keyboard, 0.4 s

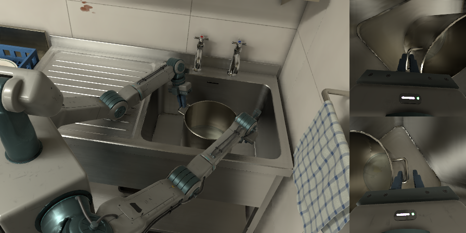R 378 998 919, 23 87 44, 81 8 -58, 28. L 114 1011 1136, 24 95 -22, 78 -32 -53, 9. Camera 1197, 5 69 72, 100 -7 0

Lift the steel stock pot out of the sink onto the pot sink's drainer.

R> a1 f14 w5 i9 j8 L> d3 f8 s3 k2 l3 z19
